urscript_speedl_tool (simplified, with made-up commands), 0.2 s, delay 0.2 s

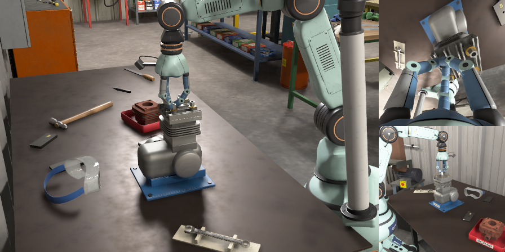R -49 447 1145, 0 100 0, 55 0 83, 5, tips 0 -11 145, 8 -4 142, -3 12 144. Base. Camera 711, 0 41 91, 100 0 0

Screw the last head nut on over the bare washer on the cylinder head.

speedl(in_tool([0.000, -0.001, -0.002, 0.01, 0.01, 1.10]), a=5)
rq_move(255)
set_thumb([-0.003, -0.042, 0.025])
set_index([0.055, -0.054, 0.020])
set_middle([-0.006, 0.093, 0.038])
set_base([0.000, 0.000, 0.00])
